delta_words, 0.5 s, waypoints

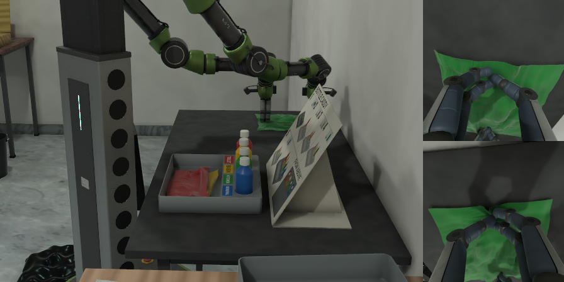R 397 639 2165, 0 100 -2, -4 -2 -100, 0, tips 0 -5 141, 12 8 144, -12 -1 144. L 208 632 2170, 0 100 -1, 3 1 100, 0, tips 0 3 142, 12 -11 144, -12 -3 146. Base. Camera 654, 0 32 95, 100 0 0

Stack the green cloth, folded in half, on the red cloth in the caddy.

R down 2 near 1 tipaway 0t500511495i500490496m500488494 L up 16 open 32t500522503i500487502m500480501 B500500500
